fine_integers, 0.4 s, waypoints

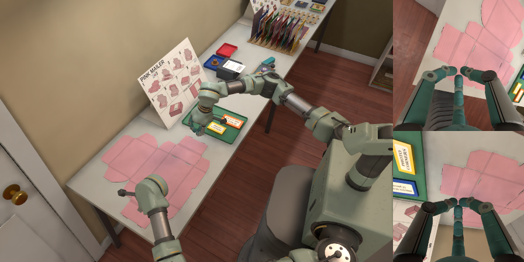R 594 -208 152, 20 2 -98, 39 91 10, 4, tips 0 -11 146, 9 4 146, -9 4 146. L 632 166 145, 32 -25 -91, 70 -59 40, 8, tips 0 13 146, 10 -6 146, -10 -5 146. Base. Camera 270 568 1105, 26 -61 -75, -92 -39 0
59437,-20823,15171,6038,28815,921,417,0,-1090,14606,862,439,14594,-864,437,14595,63170,16592,14511,25035,11603,2675,820,0,1273,14646,1029,-582,14604,-1047,-535,14623,0,0,0

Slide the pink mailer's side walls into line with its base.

62403,-21376,12664,7029,28190,934,577,0,-1124,14605,967,504,14649,-969,502,14650,66666,16174,12223,23675,13116,3660,1059,0,1260,14718,1206,-634,14681,-1152,-612,14675,-2,1,2
